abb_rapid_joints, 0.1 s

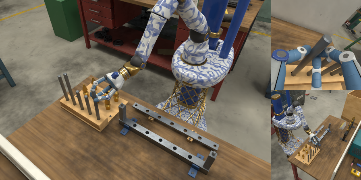R joints 23 37 3 111 1 -41 87, 687 -239 183, 89 -34 -31, -36 -93 1, 11, tips 0 -19 147, 9 7 144, -9 7 144. Torso joints 485. Base. Camera 1081 213 777, -61 -38 -69, -53 85 0
MoveAbsJ [23.1,37.3,2.9,111.4,1.3,-40.7,87.1], vmax, fine, tool0;
g_MoveTo 11.4;
Set_thumb [0.0,-18.6,146.7];
Set_index [8.7,7.2,144.1];
Set_middle [-8.7,7.1,143.6];
Set_torso [484.9];
Set_base [0.0,0.0,0.0];

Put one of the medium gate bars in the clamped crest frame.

MoveAbsJ [23.1,33.5,3.4,112.4,1.1,-38.2,87.0], vmax, fine, tool0;
g_MoveTo 0.0;
Set_thumb [0.0,-3.1,139.5];
Set_index [4.7,-4.6,139.2];
Set_middle [-5.7,-3.8,139.6];
Set_base [0.0,-0.1,0.0];
